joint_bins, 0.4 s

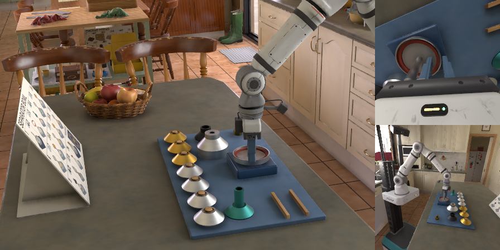R joints -16 30 106 0 44 11, 555 146 973, 0 0 -100, -9 100 0, 22. Torso joints 537. Base. Camera 490 1556 1646, 16 -91 -38, -99 -15 -5

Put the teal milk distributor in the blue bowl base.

115 129 115 128 141 141 97 128 128 128 128
